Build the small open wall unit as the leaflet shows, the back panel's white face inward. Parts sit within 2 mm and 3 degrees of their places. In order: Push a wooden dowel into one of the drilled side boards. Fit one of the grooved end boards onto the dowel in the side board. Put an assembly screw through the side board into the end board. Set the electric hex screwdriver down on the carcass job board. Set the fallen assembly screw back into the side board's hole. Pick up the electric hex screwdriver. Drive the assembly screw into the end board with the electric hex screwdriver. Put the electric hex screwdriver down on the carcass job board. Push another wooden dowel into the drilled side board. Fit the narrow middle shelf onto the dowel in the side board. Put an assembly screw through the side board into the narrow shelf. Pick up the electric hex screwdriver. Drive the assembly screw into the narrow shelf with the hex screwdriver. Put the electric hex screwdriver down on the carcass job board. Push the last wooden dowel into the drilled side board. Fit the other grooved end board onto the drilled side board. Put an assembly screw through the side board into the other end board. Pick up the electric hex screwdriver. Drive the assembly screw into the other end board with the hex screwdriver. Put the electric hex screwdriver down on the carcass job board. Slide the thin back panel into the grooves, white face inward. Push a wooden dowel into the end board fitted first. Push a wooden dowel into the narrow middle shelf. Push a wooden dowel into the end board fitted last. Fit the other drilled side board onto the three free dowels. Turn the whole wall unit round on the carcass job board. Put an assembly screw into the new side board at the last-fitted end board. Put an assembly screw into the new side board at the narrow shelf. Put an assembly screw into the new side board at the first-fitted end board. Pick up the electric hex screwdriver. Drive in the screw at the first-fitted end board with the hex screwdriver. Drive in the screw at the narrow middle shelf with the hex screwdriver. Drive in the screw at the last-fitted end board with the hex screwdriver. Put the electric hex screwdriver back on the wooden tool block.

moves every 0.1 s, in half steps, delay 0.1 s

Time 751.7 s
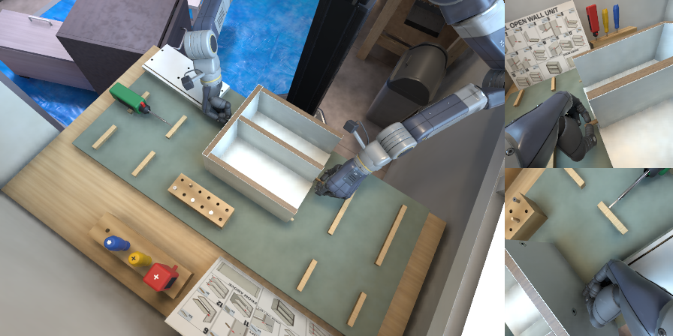C570 R494695356572550452442582499000t521544580i517548624m506543574r490540567l478539560e484662460 L560698312471594519555500584000t518464606i519446608m506456566r490458559l478460553e656630356

hold
L494500508
hold
hold
hold
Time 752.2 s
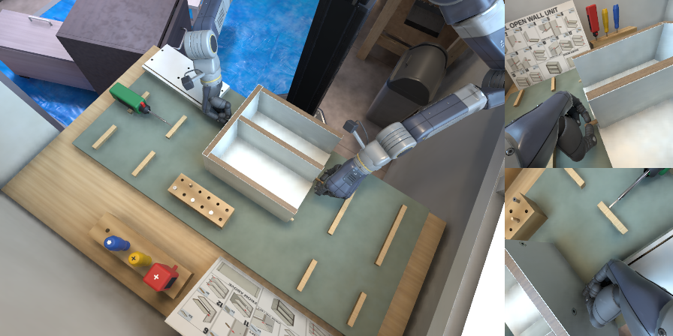C570 R495695356572550452442582499000t521544580i517548624m506543574r490540567l478539560e484662460 L559698312471594519555500584000t518464606i519446608m506456565r490457558l478459553e656630356

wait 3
L495502509
hold
L495504509
hold
L495504509
